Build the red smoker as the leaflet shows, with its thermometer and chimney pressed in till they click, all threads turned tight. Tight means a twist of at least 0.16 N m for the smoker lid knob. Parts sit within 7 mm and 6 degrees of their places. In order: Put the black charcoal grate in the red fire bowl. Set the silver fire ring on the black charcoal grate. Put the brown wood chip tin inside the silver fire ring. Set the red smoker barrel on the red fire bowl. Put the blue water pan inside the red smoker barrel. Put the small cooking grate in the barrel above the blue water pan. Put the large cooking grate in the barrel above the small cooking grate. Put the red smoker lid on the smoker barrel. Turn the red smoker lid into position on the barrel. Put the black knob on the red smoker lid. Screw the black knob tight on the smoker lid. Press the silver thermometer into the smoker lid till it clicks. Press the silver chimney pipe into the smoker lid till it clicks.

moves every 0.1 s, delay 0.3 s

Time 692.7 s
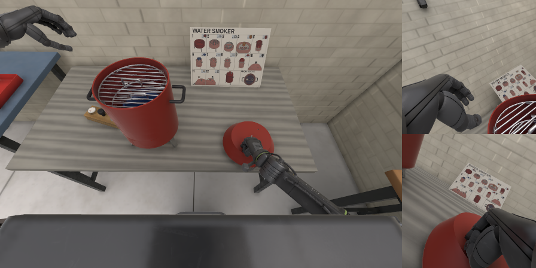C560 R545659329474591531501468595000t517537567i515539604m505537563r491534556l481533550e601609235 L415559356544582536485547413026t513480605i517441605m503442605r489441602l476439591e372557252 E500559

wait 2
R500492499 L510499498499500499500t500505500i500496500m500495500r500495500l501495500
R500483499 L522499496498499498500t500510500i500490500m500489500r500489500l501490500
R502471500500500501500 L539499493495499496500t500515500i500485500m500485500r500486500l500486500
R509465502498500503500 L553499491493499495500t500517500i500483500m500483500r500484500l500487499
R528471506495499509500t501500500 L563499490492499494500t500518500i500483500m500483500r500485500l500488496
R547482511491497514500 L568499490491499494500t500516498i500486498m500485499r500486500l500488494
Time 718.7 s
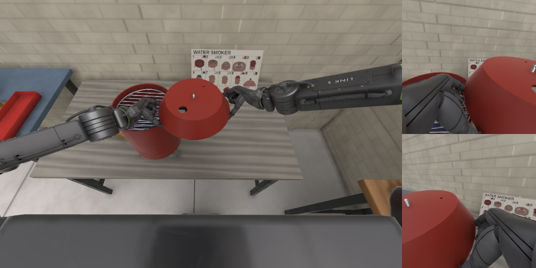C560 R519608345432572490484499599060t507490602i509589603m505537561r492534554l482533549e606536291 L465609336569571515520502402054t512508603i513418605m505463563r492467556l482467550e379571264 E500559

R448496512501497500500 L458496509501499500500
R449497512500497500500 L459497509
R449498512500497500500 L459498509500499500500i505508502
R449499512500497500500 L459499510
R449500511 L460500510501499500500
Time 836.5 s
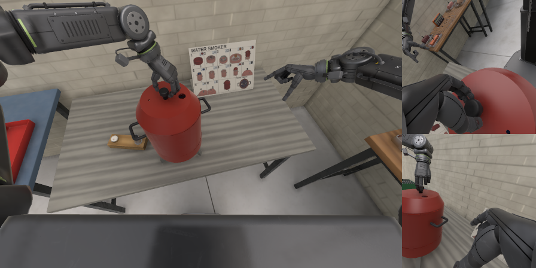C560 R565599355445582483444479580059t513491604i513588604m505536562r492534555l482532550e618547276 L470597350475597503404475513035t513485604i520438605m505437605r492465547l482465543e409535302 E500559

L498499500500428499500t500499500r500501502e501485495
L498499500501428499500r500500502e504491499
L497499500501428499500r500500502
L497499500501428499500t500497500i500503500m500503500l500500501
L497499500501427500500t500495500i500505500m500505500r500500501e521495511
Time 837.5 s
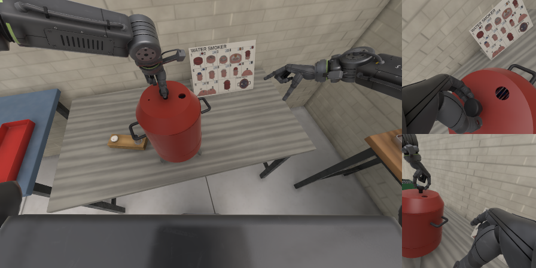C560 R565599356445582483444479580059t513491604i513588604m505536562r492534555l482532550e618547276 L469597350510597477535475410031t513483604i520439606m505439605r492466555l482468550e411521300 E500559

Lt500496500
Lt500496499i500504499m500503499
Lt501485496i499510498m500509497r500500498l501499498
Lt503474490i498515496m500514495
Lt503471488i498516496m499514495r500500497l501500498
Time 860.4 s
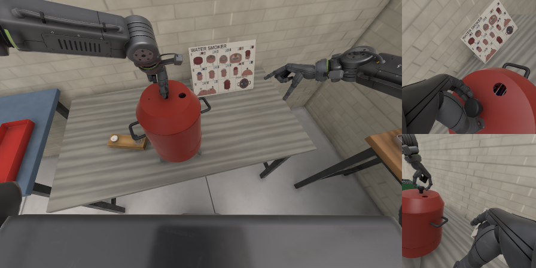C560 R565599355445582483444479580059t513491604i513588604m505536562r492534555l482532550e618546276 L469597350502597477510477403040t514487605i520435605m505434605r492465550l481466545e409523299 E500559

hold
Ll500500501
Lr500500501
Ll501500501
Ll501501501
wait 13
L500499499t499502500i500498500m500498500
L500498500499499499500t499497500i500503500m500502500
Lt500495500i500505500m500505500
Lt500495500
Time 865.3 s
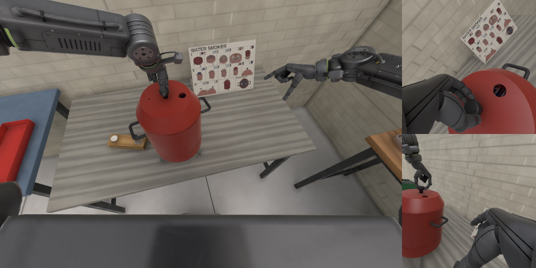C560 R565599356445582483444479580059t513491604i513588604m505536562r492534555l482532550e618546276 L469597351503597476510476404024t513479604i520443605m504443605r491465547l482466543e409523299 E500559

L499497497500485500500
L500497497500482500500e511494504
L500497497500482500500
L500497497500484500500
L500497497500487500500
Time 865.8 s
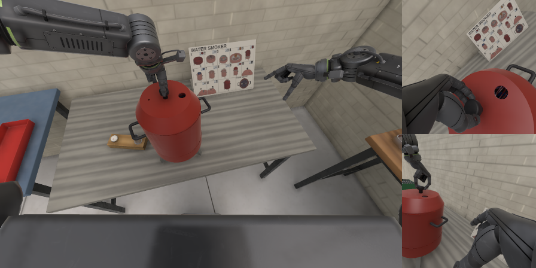C560 R565599355445582483444479580059t513491604i513588604m505536562r492534555l482532550e618546276 L469597350506597477523476406024t511479604i520443605m504442605r491465547l482466543e410523299 E500559

hold
L499498498499496500500
L499498498
hold
hold
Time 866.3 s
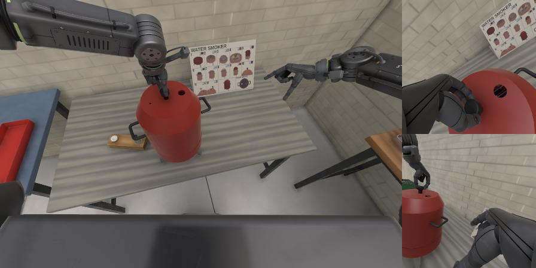C560 R565599355445582483444479580059t513491604i513588604m505536562r492534555l482532550e618546276 L470597350510597479541476412024t512479604i520443605m504442605r491465547l482466543e413521300 E500559

hold
hold
hold
hold
hold
Li498517494m501514494r500499499l500499500
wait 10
L500497498
hold
L500498498
L499499498
hold
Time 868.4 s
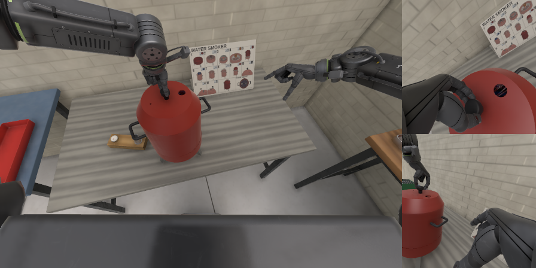C560 R565599355445582483444479580059t513491604i513588604m505536562r492534555l482532550e619546276 L470597350510597478542476412024t513479604i521443605m506442605r491464547l482465543e414521301 E500559

L499499498
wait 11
Lt505470488i496517494
hold
Lt503477492i498513496m499511496
L499499498500499500500t501492498i500505499m500504499
Lt500501500i501500500m500499500
Lt500501500i501499500m500499500
Lt500501500i500498500m500498500
Lt500502500i500498500m500498500
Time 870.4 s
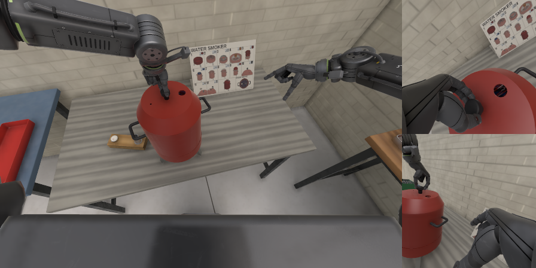C560 R565599355445582483444479580059t513491604i513588604m505536562r492534555l482532550e618546276 L470597349510597478542476412026t513481604i521442605m506441605r491464547l482465543e414521301 E500559

Lt500505500i500495500m500495500r500501501l500500501
Lt500504500i499496500r500502503
Lt500502500i499498500m500498500r500501505l500502504
Lm500501500r500501503l500501503
R498500499t500506501i500494501 L499498499t500502500i500498500m499499500r500500502l501501504
R490502501t500511501i500488501 L499490499t500505500i500495500m499495500r500500502l501501503
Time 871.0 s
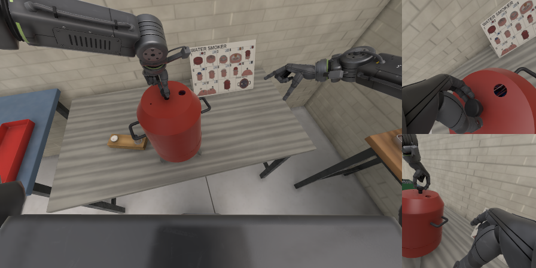C560 R565599355445582483444479580059t513491604i513588604m505536562r492534555l482532550e618546276 L470597350510597478542476413037t513485605i520436606m506436605r491466549l481465544e414521301 E500559

R480506505500501499500t500514501i500486501 L496482498501500499500t500499500i500500499m499500500
R465511510500502498500t500511500i500488500 L481480493504500498500t500498500i500502500m500502500r500500502
R452517514499503498500t500510500i500489500 L463484486507499496500r500500502l500500501e461495472
R441520516499504498500t500510500i500495500 L447496481512499493500
R435522517499505497500t500503500i500495500 L441511478515498491500r500500502
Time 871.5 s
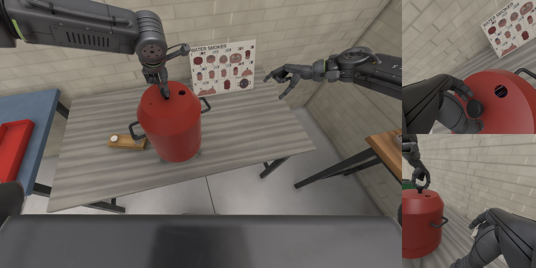C560 R562600356445582483444479580043t513501605i513576605m505536562r492534555l482532550e617547278 L470594350510597478542476413042t513488605i520434605m505433605r492466553l482467549e413520300 E500559

R433523518500505497500t500502500 L443527477518498490500r500500501e434544450
R433524519500505497500t500502500i500497500 L449538478519498489500e439563447
R434524520500505498500t500503500 L455545481521498489500e447570443
R436524520499505498500t500507499i501491499r500500499l500500499 L457548483521497489500e460562442
R438523518499504498500t500502500i500499500r500499500l500501500 L461549483521497490500
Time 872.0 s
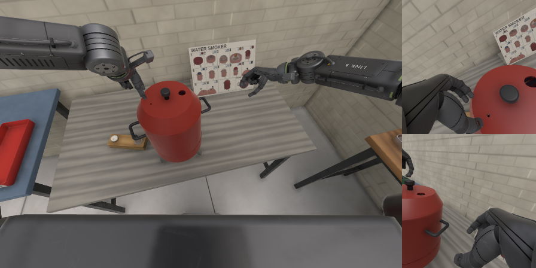C560 R540608364447584484447482583027t513512605i513565606m505536562r492534555l482532550e607548291 L451594344520598495542487410036t513485605i520436606m505436605r492466555l482467550e391525284 E500559

R442521517500504498500i500502500 L465547484519497491500
R452517513500504498500 L473538486516498493500
R465512510t500499500 L481528489512499494500
R480506506l500499500 L490516494
R492503502
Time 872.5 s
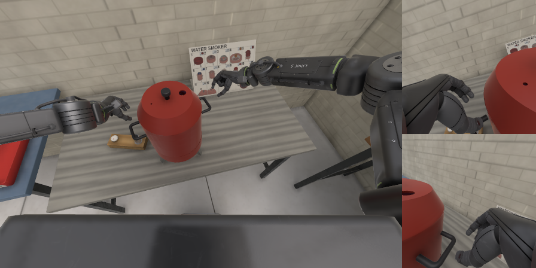C560 R512619373449585486452486587022t513516605i513563605m505536562r492533555l482533550e584552308 L433616337536589527546508411036t513485605i520436606m505436605r492466555l482467550e374551259 E500559

hold
hold
hold
hold
hold
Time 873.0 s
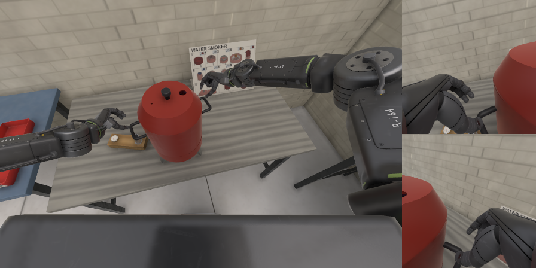C560 R504622375450586487454486588023t513515605i513564605m505536562r492533555l482532550e579553309 L429622336539585534546513412036t513485605i520436606m505436605r492466555l482467550e373553255 E500559

R501499499
L502499499
hold
hold
hold
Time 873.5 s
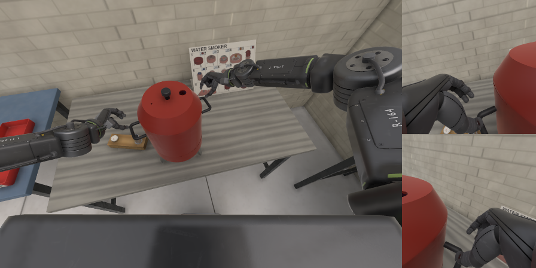C560 R504622375450586487454486588023t513515605i513564605m505536562r492533555l482532550e579553310 L429622336539585534546513412036t513485605i520436606m505436605r492466555l482467550e373553256 E500559

R498505498 L504504502
R495512498500501499500 L507511505
R492518497 L509517508500501501500
R491520497 L510520509
R492519497 L509518508
R492515497 L509515506
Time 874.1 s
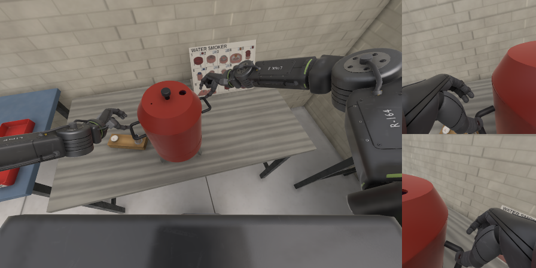C560 R504623375450586487454486588023t513515605i513564605m505536562r492533555l482532550e578554310 L430623337539585534546513412036t513485605i520436606m505436605r492466555l482467550e374554258 E500559

R494512497 L507512504
R495509497 L506510503
R497506497 L504506501
L503503500
hold
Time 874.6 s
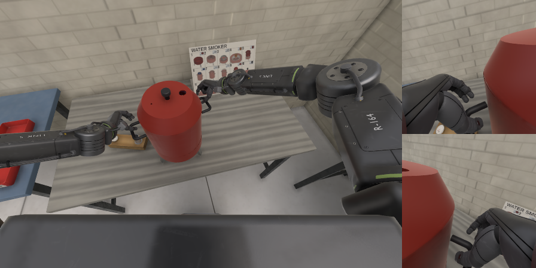C560 R500631375451586487454487588023t513515605i513564605m505536562r492533555l482532550e574559310 L434631340539586533546514412036t513485605i520436606m505436605r492466555l482467550e377556266 E500559

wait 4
R502499499
hold
hold
hold
Rt500504500i500497500 Lt500497500i500504500m500503500
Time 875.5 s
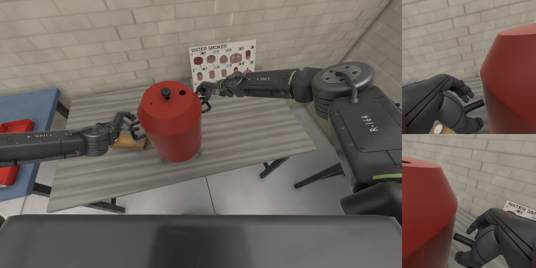C560 R499633374451586488454487588023t513515605i513564605m505536562r492533555l482532550e573561310 L435633341539586533546514412036t513485605i520436606m505436605r492466555l482467550e378557268 E500559

Rt500506500i500495500 Lt500495500i500506500m500505500
Ri500495500 Lt500495500i500506500m500505500
Rt500505500i500495500 Lt500495500i500506500m500505500
Rt500505500i500495500 Lt500496500i500506500m500505500
Rt500505500i500495500 Lt500495500i500506500m500505500
Rt500505500i500495500 Lt500495500i500506500m500505500
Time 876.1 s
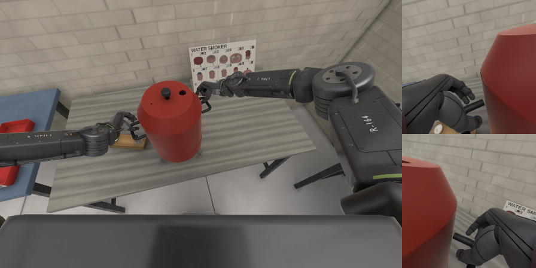C560 R499633374451586488454487588016t513520605i513560605m505536562r492533555l482532550e573561310 L435632341539586533546514412027t513481605i520442606m505441605r492466555l482467550e378557268 E500559

Rt500505500i500495500 Lt500495500i500506500m500505500
Rt499505500i500494500 L501499499t500495500i500502500m500505500
Rt499505500i500494500 Lt500495500i499501499m500505500
Rt500506500i501494500 Lt499495500m500505500
Rt501506498i501494498 Lt500498499i499503499m500501499
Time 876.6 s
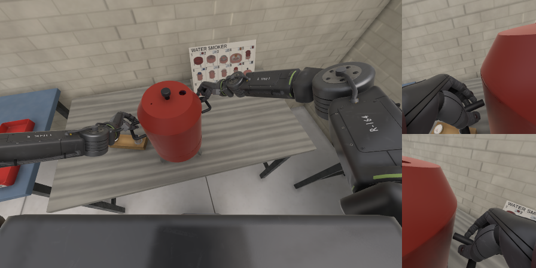C560 R499633374451586488454487588004t513528605i513552606m505536562r492533555l482532550e573561310 L434632341539586534546514412012t513474605i521449606m505449605r492466555l482467550e378557268 E500559

Rt501513495i502487495m500500498r500501498l500501498 Lt501492497i499508498m500504497r500500499
Rt502520491i503480490m500500497r500500497l501500498 Lt502485494i498511497m500508496r500500497l501500498
Rt502521491i504480490l501500498 Lt502480492i498513496m499510495
Rt502521491i503479490m500500497r500500498l501500498 Li498512495
Rt502521491r500500498l501500498 Li498512495r500500498l501500498
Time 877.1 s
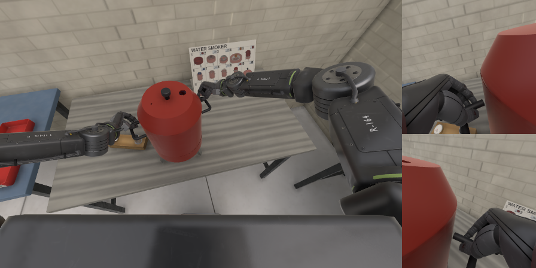C560 R499633374451586487454487588000t513530605i513548606m505537562r492534555l482533550e573561310 L434633341539586533546514412007t513471604i520450606m505451605r492466555l482467550e378557268 E500559

Ri503480491m500500497r500500498l500500498 Lt503480492r500500498
Rr500500498l500500498 Lr500500498l500500498
hold
Rt503521491m500500498r500500498l500501498 Lr500500498l500500498
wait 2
Rm500501498r500501499l500501499 Lr500499498l500499499
R501496498
R501495498 L501498497
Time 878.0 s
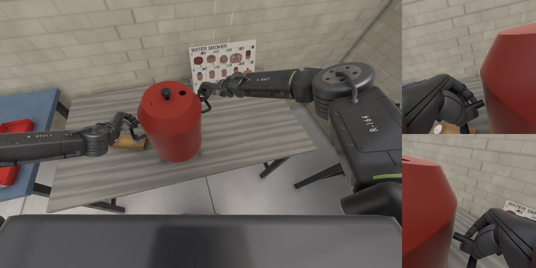C560 R499633374451586488454487588000t513531604i514547605m505537555r492533549l482534544e573561310 L435633341539586533546514412005t513470604i520451606m504453605r492467549l482467544e378557267 E500559

hold
Rt504521491r499501499
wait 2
R503495496501502500500 L500497499501501500500
R504495495500503500500 L500497501501503500500
R506495492500505500500 L499498505500506501500
R508496490500507501500 L499498509500508501500
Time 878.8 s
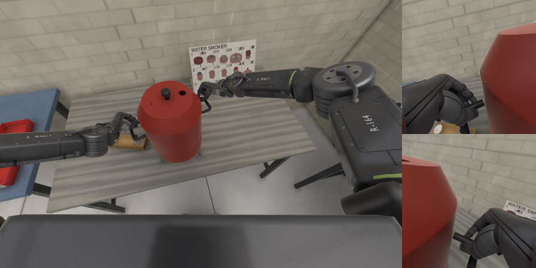C560 R499633374451586488454487588000t513531604i514548606m505538553r491535547l482535543e573560310 L435633340539586533546514412005t513470604i520451606m504453605r492466548l482466544e377557267 E500559

R509496488500509501500 L498498512500509500500
R510496488500510500500 L498497513501509500500
R509496488500510500500 L499498513500510500500
R509496487500510500500 L500498512500510500500
R509496486500510500500e508492498 L500497512500510500500
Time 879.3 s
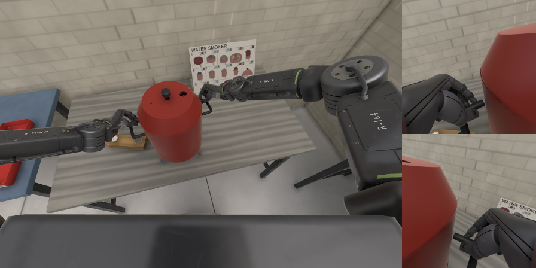C560 R501633371449586493465486592000t512531604i514548606m505538553r491535547l482535543e576556309 L434633344542586529536514408005t513470604i520451605m504454605r492466548l482466544e377557267 E500559

R509496487500510500500e507492498 L500497512501510500500t502479491m501507497r500499499l500499499
R507496489500508500500e506495498 L501497510501508500500
R506496491500505500500e504497499 L501498506501506501500
R504496493500503500500e503499499 L501498502
hold
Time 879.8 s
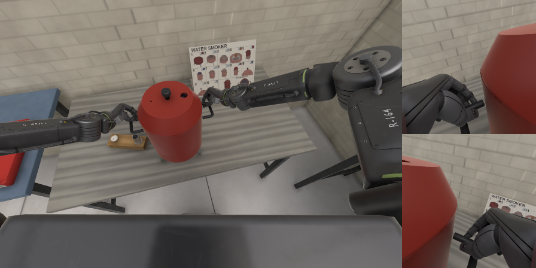C560 R504633366449586501478486597000t512531605i514548606m505538553r491535547l482535543e580552308 L434633350546586523522514403005t512470604i520451605m506453605r492465547l482465543e378556270 E500559

L500497499
L500497499500500500500
hold
Rt506521491r500501499
hold
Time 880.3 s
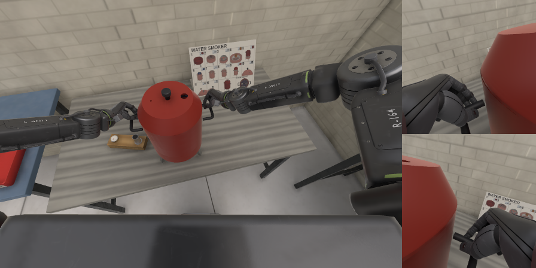C560 R505633365449586502481487597000t512531604i514548606m505538553r491535547l482535543e581552308 L434633351546586522519514403005t513470604i520451605m506453605r492465547l482465543e379556270 E500559

R501498498
hold
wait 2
R501498498
Lt503479491m498508495r499499500
hold
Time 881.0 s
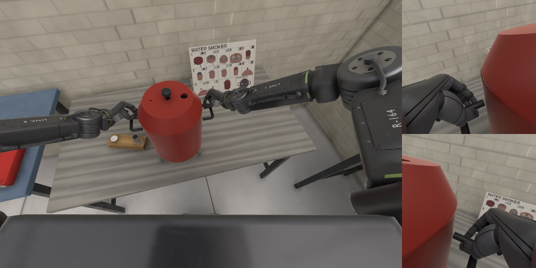C560 R505633365449586502481487597000t513531604i514547606m505538553r491536547l482535543e581552308 L434633351546586522520514403005t513470604i520451605m506453605r492465547l482465543e379556271 E500559

hold
Rt503515494i502486494 Lt502485494i499508497m500506497
R501498498t501504499i501496499 Lt501496499i500502500m500502500
Rt500499500i500501500 Lt500501500i500499500m501499500
Rt500499500i500501500 Lt500501500i499499500m501499500
Rt501498500i500501500 Lt500502499i499498499m500498499
Rt501498500i500501500 L501499498m500498499
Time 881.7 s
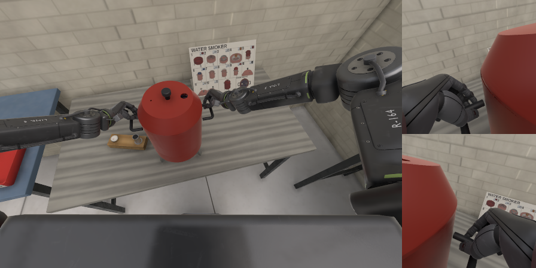C560 R505633365449586502481487597000t513531605i514548606m505538553r491536547l482535543e581553308 L434633351546586522520514403007t513471605i521450606m504452606r491464547l482465543e379556271 E500559

Rt500495499i499504499m500500502r500500501l500500501 Lt500505500i500496500m500495499r500500501l500500501
Rt499496500i499504499m500498503r500499503 Lt500504500m500495499r501502503l500501503
Rm500498505r500499506l500499504 Lt500502501i500498500m500497500r500502505l501502505
Ri499501500m500500505r500500504l500499503 Lr500500504l500501503
R502497499t500497500i500503500r500500502l501498503 L500498499t500504501i500496500m500496501r500500502
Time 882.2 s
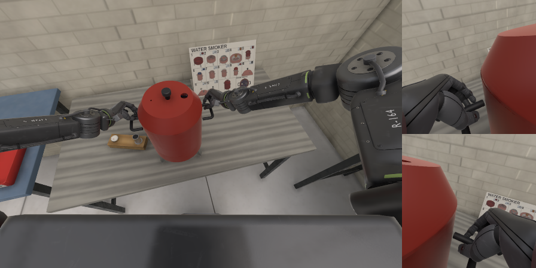C560 R505633366449586502481487597006t514526604i513552605m505538554r491536547l482535543e581553309 L434632351546586522519514403016t513475604i520446605m505447605r491464548l482465543e379555271 E500559

R505489498t500494500i500506500m500501504r500500502l501499503 L497492497t500506500i500494500m500494500r500500502l500500501
R512480498m500500503e513489496 L493483494t500502500i500498500m500498500
R524472496501498500500e525485489 L489472486500503502500t500506500i500495500m500495500r500500502l501500501e489487477
R537470495501495501500r500500501l500500501 L488464479499507504500t500510500i500490500m500490500r500500502l501500501e486484469
R552476492501491502500r500500501l500500501e526488487 L493463470499512507500t500515500i500485500m500485500l500500501e487483464
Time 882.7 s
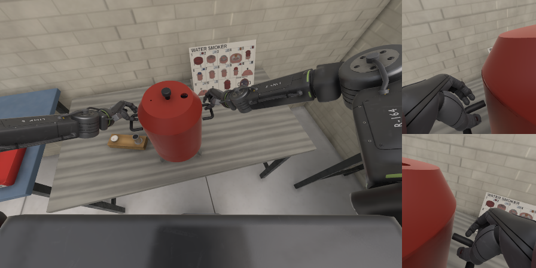C560 R506630365449586502481487597016t513520605i513559605m505537561r492535553l482533549e582550308 L433630351546586522519514403027t512480605i520441605m505441605r492466553l482467548e378554270 E500559

R563483490501487503500 L500467464498517509500t500513500i500488500m500488500l500500501e489488462
R572491487501485502500t500499500r500499501e558519459 L505472460498520510500l500500501
R578494487501485501500e556524455 L508478457497521511500
R577494487502484502500e541513463 L510492453497522511500l500500501
R573492488502484504500 L509510451497521510500
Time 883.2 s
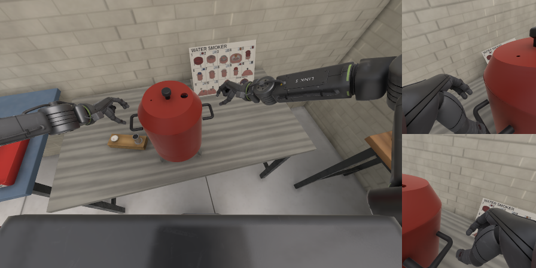C560 R526621363447584497469484594018t513519605i513561605m505537562r492534555l482533550e601547298 L429617339540591513502513401058t512496605i520425606m505425605r492466555l482467549e373549254 E500559

R568491489502484504500 L507531454498517508500
R562492490502486504500 L504548460498512506500
R550494492501489503500 L503558467498508505500
R537496494501492502500 L503563472499505503500
R521498496 L503562476499504502500
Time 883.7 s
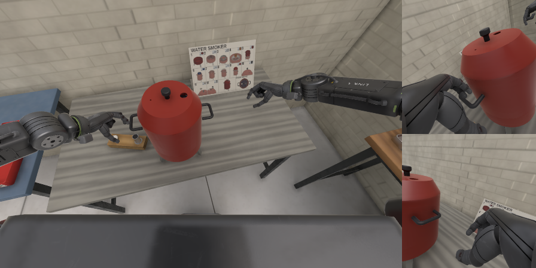C560 R556618358445583487450480584018t513518605i513561605m505537562r492534555l482533550e614552284 L432622321529596501475509404060t512497605i520425606m505425605r492466555l482467550e371553243 E500559

L504558479e506517524
L504547483e505524513
L503534487e504523505
L501520491
hold
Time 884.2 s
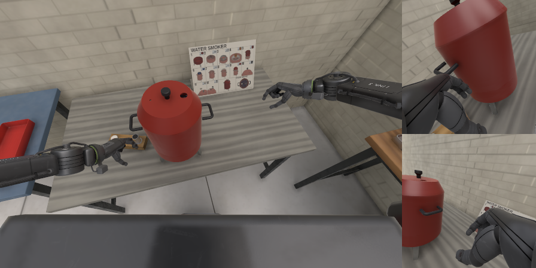C560 R566618356445582484444479580018t513518605i513561605m505537562r492534555l482533550e615553281 L432645312526596499469507405060t512497605i520425606m505425605r492466555l482467550e372555251 E500559

hold
hold
hold
hold
hold
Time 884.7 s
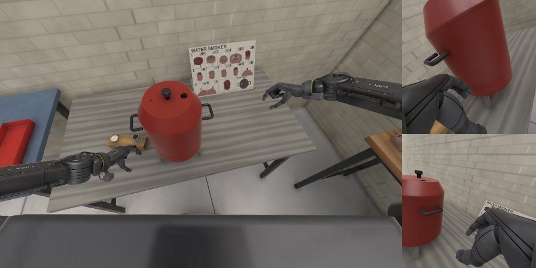C560 R566618356445582484444479580018t513518605i513561605m505537562r492534555l482533550e615553282 L433653309526596498469507405060t512497605i520425606m505425605r492466555l482467550e373561252 E500559

hold
R499500499 L499501500
R499501500
hold
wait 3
B501502500
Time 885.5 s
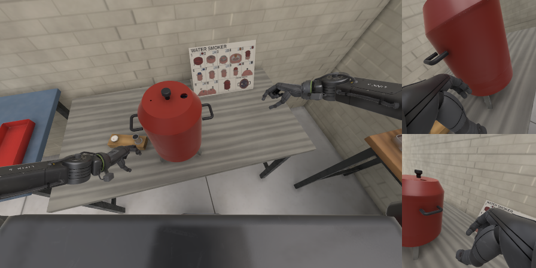C560 R566618356445582484444479580018t513518605i513561605m505537562r492534555l482533550e615553282 L433653310526596498469507405060t512497605i520425606m505425605r492466555l482467550e373561252 E500559

B504511500
B509523500
L496501500500500499500 B513535500
B517545500
B520553500
B522557500
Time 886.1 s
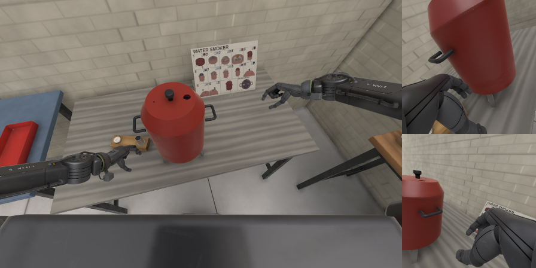C560 R564619357445582484445478580018t513518605i513561605m505537562r492534555l482533550e614554283 L431652310526597499469507405060t512497605i520425606m505425605r492466555l482467550e372561253 E500559

B522558500
B521555500
B519550501
B516543501
B512533500
